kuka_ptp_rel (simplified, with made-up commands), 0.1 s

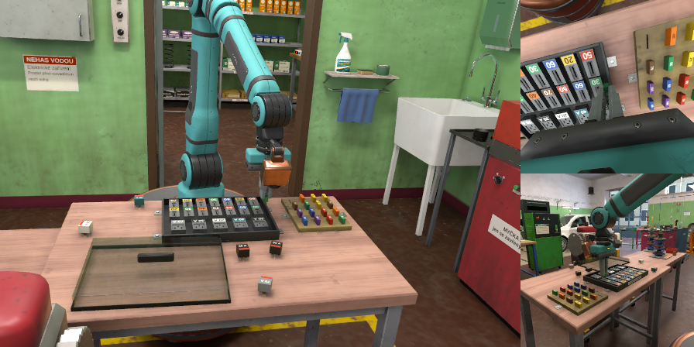R joints 12 -2 124 1 58 14, 562 -108 68, 0 1 -100, 44 90 1, 7. Camera 1367 -802 532, -72 60 -36, 62 78 7

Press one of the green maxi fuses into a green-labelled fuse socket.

PTP_REL {A1 0.19, A2 0.27, A3 0.12, A4 0.00, A5 -0.39, A6 -0.19}
GRIP(0.2)
